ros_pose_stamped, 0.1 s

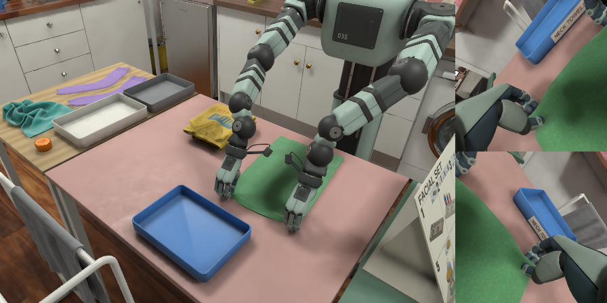R 664 -85 811, -5 -1 -100, 99 9 -5, 6, tips 13 34 102, 18 52 104, 3 54 104, -10 53 102. L 644 118 813, -5 -1 -100, -99 -9 5, 18, tips 13 -25 104, 17 -55 105, 3 -56 105, -11 -54 103. Base. Camera 1271 394 1534, -63 -51 -59, -63 78 0
right_pose: {position: {x: 0.6636, y: -0.0850, z: 0.8115}, orientation: {x: -0.673, y: -0.739, z: 0.020, w: 0.017}}
right_gripper: {position: 0.0065}
right_thumb: {thumb_x: 0.0130, thumb_y: 0.0336, thumb_z: 0.1017}
right_index: {index_x: 0.0177, index_y: 0.0517, index_z: 0.1038}
right_middle: {middle_x: 0.0031, middle_y: 0.0537, middle_z: 0.1040}
right_ring: {ring_x: -0.0104, ring_y: 0.0529, ring_z: 0.1022}
left_pose: {position: {x: 0.6438, y: 0.1180, z: 0.8130}, orientation: {x: 0.738, y: -0.674, z: -0.016, w: 0.020}}
left_gripper: {position: 0.0175}
left_thumb: {thumb_x: 0.0126, thumb_y: -0.0252, thumb_z: 0.1040}
left_index: {index_x: 0.0174, index_y: -0.0547, index_z: 0.1052}
left_middle: {middle_x: 0.0032, middle_y: -0.0559, middle_z: 0.1049}
left_ring: {ring_x: -0.0107, ring_y: -0.0536, ring_z: 0.1025}
base: {forward: 0.0000, left: 0.0000, turn_left: 0.000}

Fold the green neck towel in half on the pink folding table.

right_pose: {position: {x: 0.6619, y: -0.0865, z: 0.8092}, orientation: {x: -0.674, y: -0.739, z: 0.021, w: 0.017}}
right_gripper: {position: 0.0000}
right_thumb: {thumb_x: 0.0141, thumb_y: 0.0386, thumb_z: 0.1007}
right_index: {index_x: 0.0177, index_y: 0.0477, index_z: 0.1038}
right_middle: {middle_x: 0.0031, middle_y: 0.0513, middle_z: 0.1039}
right_ring: {ring_x: -0.0104, ring_y: 0.0499, ring_z: 0.1022}
left_pose: {position: {x: 0.6425, y: 0.1182, z: 0.8109}, orientation: {x: 0.738, y: -0.674, z: -0.017, w: 0.021}}
left_gripper: {position: 0.0000}
left_thumb: {thumb_x: 0.0136, thumb_y: -0.0382, thumb_z: 0.1000}
left_index: {index_x: 0.0174, index_y: -0.0483, index_z: 0.1037}
left_middle: {middle_x: 0.0032, middle_y: -0.0523, middle_z: 0.1041}
left_ring: {ring_x: -0.0107, ring_y: -0.0512, ring_z: 0.1024}
